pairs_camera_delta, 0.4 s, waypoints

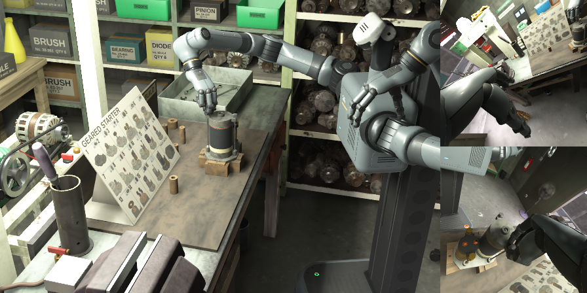R -43 -127 1885, 2 89 46, 48 39 -78, 12, tips 16 32 123, 25 61 125, 6 60 125, -13 40 66. L 373 -74 1335, 1 87 49, 100 -5 7, 96, tips 17 13 122, 29 -106 123, 6 -107 125, -18 -107 121. Base. Camera 1848, -1 -87 -49

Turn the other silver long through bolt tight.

R: position x=+0 y=+0 z=+0 rotation rx=+0.2 ry=+19.0 rz=+10.8 grip=-7 thumb thumb_x=+0 thumb_y=+4 thumb_z=+1 index index_x=+0 index_y=-3 index_z=+0 middle middle_x=+0 middle_y=-3 middle_z=+0 ring ring_x=+0 ring_y=+0 ring_z=-1 | L: position x=+0 y=+0 z=+0 rotation rx=+0.4 ry=-0.1 rz=+0.2 | base forward=+0 left=+0 turn_left=+0.0
